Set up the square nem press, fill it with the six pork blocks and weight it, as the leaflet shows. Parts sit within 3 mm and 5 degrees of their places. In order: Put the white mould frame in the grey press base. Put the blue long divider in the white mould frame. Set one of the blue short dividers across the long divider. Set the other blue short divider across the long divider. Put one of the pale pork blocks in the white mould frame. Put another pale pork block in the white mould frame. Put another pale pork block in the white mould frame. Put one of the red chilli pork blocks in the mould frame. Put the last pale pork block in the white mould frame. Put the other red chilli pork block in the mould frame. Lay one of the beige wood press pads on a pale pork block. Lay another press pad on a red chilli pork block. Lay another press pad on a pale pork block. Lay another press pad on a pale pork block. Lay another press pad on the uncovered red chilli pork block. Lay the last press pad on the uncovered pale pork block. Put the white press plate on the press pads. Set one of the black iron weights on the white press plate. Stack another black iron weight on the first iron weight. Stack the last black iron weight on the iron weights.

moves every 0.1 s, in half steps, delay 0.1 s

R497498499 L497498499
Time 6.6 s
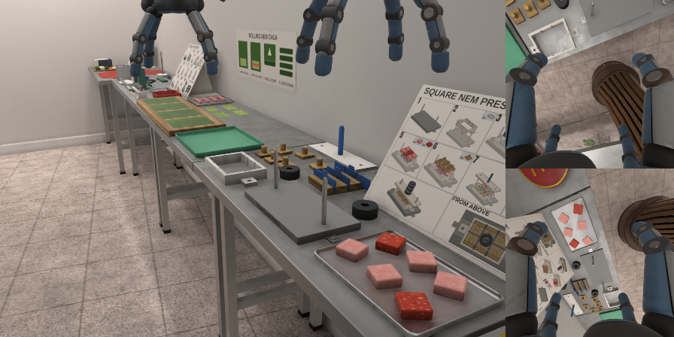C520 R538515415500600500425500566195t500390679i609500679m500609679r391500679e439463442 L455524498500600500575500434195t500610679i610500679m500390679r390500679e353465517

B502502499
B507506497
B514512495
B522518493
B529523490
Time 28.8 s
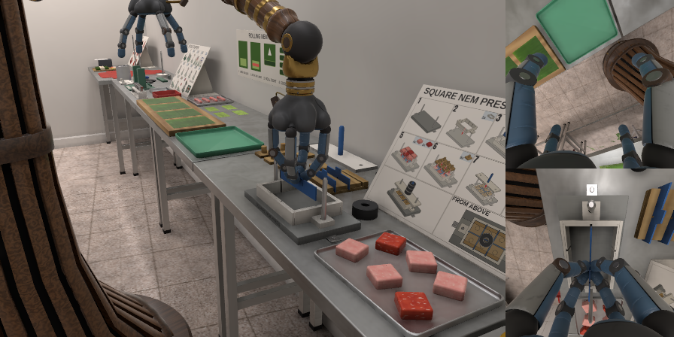C520 R520584474498600499593502464004t500489678i512501678m500513677r488500677e466462546 L417524609500600500564500423195t500610679i610500679m500390679r390500679e318471633

hold
hold
R501506497504498501500
R501514497507496502500
R499520498504496501500t500511493i484495490
R499522498
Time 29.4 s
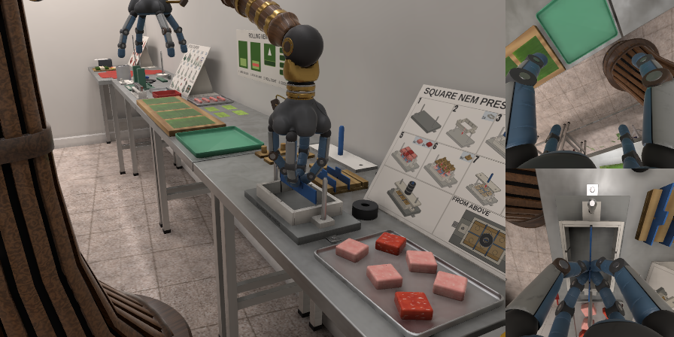C520 R520586474497600501594503465004t500489678i512501678m500513677r488500677e467464544 L417524609500600500564500423195t500610679i610500679m500390679r390500679e318471633

hold
R499504498
hold
hold
R499508496
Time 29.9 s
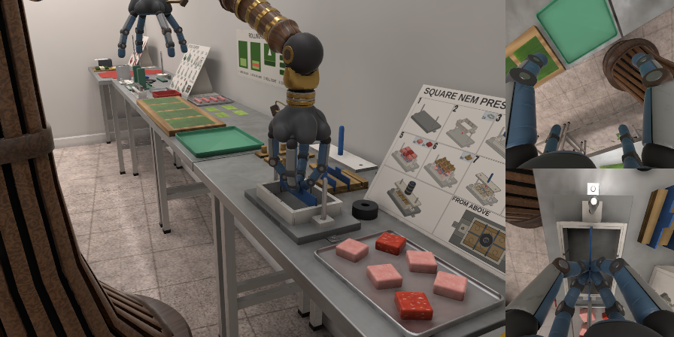C520 R520589474497600502594503466004t500489678i512501678m500513677r488500677e467466543 L417524609500600500564500423195t500610679i610500679m500390679r390500679e318471633

R499516496
R501518497
R499516498
R499510498i484494490r512501493
hold
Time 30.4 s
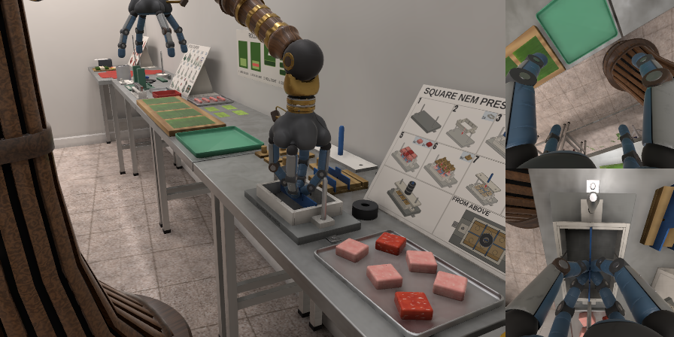C520 R520592474497600502594503466004t500489678i512501678m500513677r488500677e466467542 L417524609500600500564500423195t500610679i610500679m500390679r390500679e318471633

hold
R499502498t500508495i488496493m498491495r509501495
R499504498t500503499i496498498m499497499r503500499
Rt500499500i501500500m500501500r499500500
Rt500499500i501500500m500501500r499500500
Rt500498499i502500499m500502499r498500499
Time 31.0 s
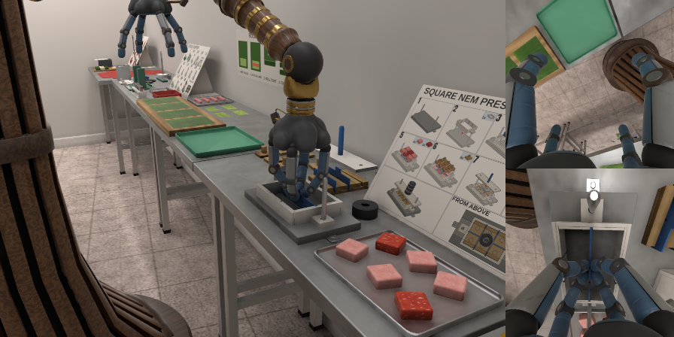C520 R520593474497600501594503466008t500487678i514501678m501514677r487499678e466468541 L417524609500600500564500423195t500610679i610500679m500390679r390500679e318471633

Rt500498500i502499500m499502500r498500500
Rt500493500i506499500m499507500r494501500
Rt500492500i507499500m499508501r492501501
Rt500494500i506499500m500506501r494501501
Rt500497501i503500501m500502502
R499496498r499500501
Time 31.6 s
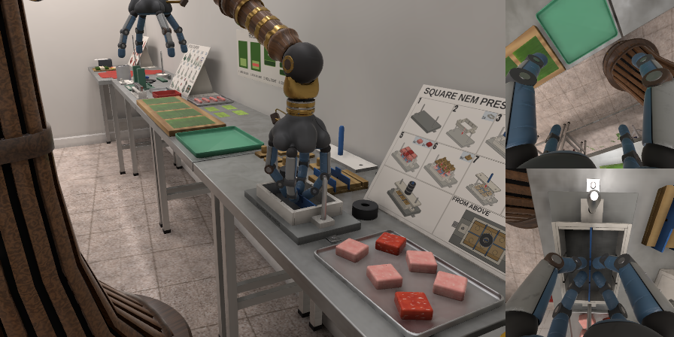C520 R520593474497600502594503466024t500479678i521500678m500522678r479500678e466468541 L417524609500600500564500423195t500610679i610500679m500390679r390500679e318471633

R499480498
R501462497
R503458501e508476516
R508466510500502500500
R522478537500504500500
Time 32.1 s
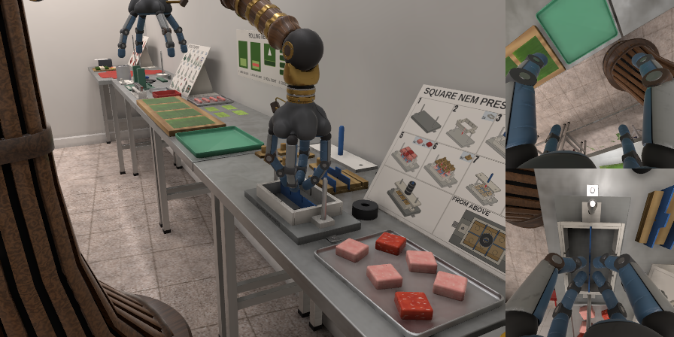C520 R520586475497600502594503466024t500478679i522500679m500521679r478500679e467465544 L417524609500600500564500423195t500610679i610500679m500390679r390500679e318471633

R535488557497506499500
R546494575
R548498581497504499500e505466520
R549500584497506499500e508468516
R549500583497506497500e507474513
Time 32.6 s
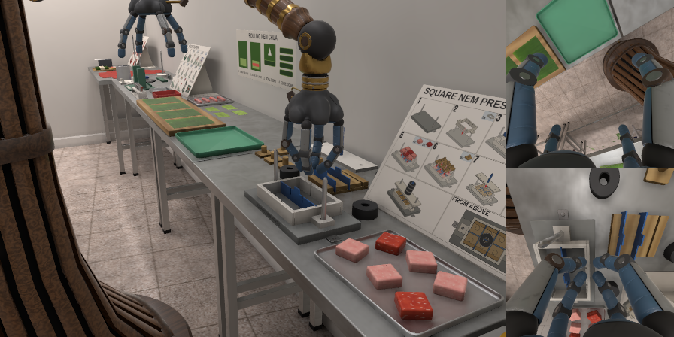C520 R532584493498600500592501461024t500478679i521500679m500521679r479500679e467456549 L417524609500600500564500423195t500610679i610500679m500390679r390500679e318471633

R543500572e505480509
R536502559499504498500
R522514537m500501500
R509522514
R502516499
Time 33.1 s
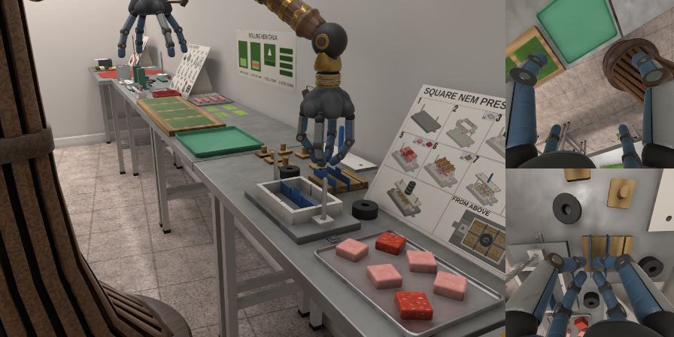C520 R541586509499600498591500458024t500478679i521500679m500521679r479500679e469452551 L417524609500600500564500423195t500610679i610500679m500390679r390500679e318471633

hold
hold
R499510496
R499522498502498499500
R499526496
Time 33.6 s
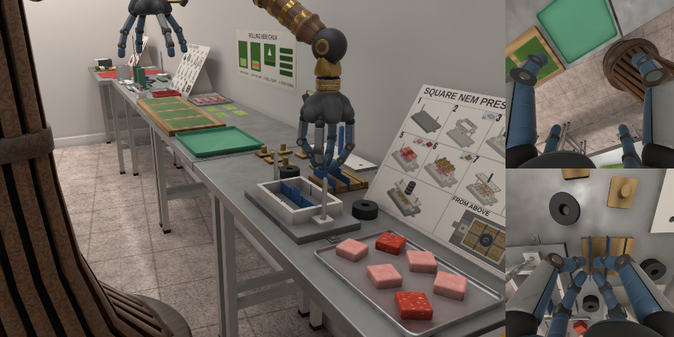C520 R541589509500600498591500458025t500478679i521500679m500522679r479500679e469454550 L417524609500600500564500423195t500610679i610500679m500390679r390500679e318471633

R499522496t500503500i498500500m500497500r503500500
R499514496t500505500i495500500m500495500r505500500
R499506498t500505500m500495500r505500500
R499502498t500505500i495500500m500494500r505500500
Rt500505500i495500500m500494500r505500500
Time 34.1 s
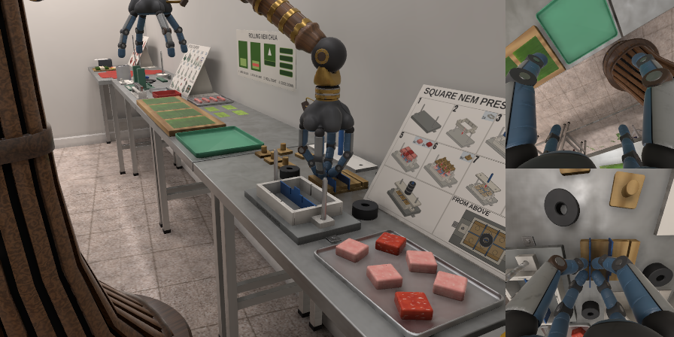C520 R541593509500600499591500459016t500483679i518500679m500518679r483500679e469457548 L417524609500600500564500423195t500610679i610500679m500390679r390500679e318471633

Rt500503499i496500498m500496498r504500498
Rt500506497i491500495m500491495r509500495
Rt500509495i487500493m500487492r513500492
hold
R499494498r511501494
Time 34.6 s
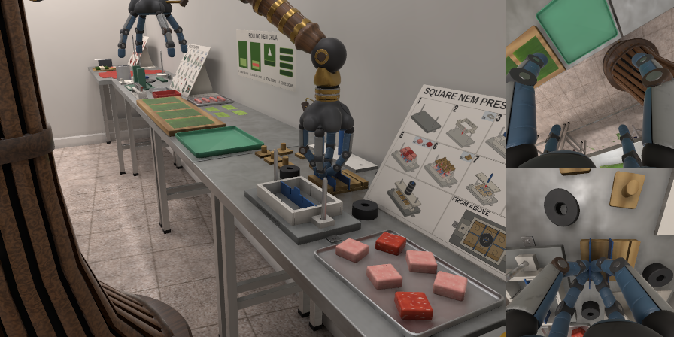C520 R541593509500600499591500459005t500488678i512501677m501512678r488499677e469457548 L417524609500600500564500423195t500610679i610500679m500390679r390500679e318471633

R499476498t500507496i490498494e501484510
R499458496502498499500m499490494e498474518
R495458491500490500500e491480516
R488468483500480500500e484494510
R484478478500470500500e480504505
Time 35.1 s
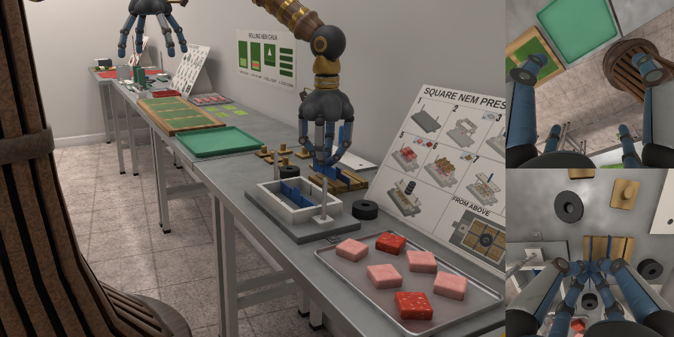C520 R540585508500600499593499464005t500488678i512501677m500512677r488499677e468454551 L417524609500600500564500423195t500610679i610500679m500390679r390500679e318471633

R482482474500466500500
R482486473500464500500
R479488471499464503500
R480490473499464503500i490497495r510502495
R482492474500464500500
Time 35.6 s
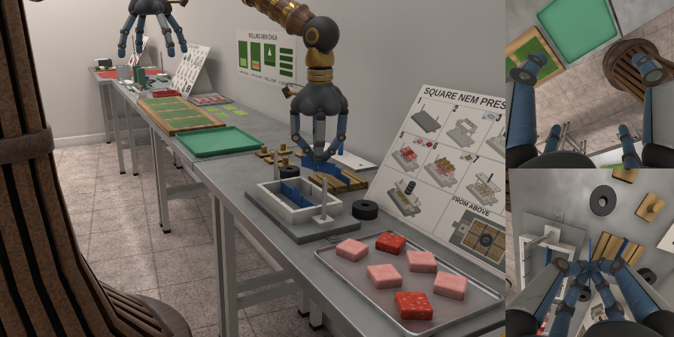C520 R535581502500600499600500496005t500488678i512501677m500512677r488499677e461457551 L417524609500600500564500423195t500610679i610500679m500390679r390500679e318471633

R482494474500464500500
R483494476500464500500e478522491
R483496476500464500500e480522490
R484498478501464502500e479526488
R486500478501464502500i490497494m498490494r509503494e476528485
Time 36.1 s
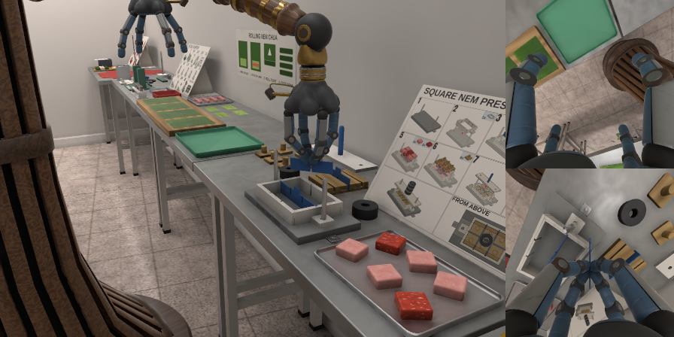C520 R530580496501600499595500531005t500488678i512501678m501512677r488499678e453463550 L417524609500600500564500423195t500610679i610500679m500390679r390500679e318471633

R484500480500464500500e476528485
R483498476500464500500
R483498476500464500500
R482498474500464500500
R482498474501464502500
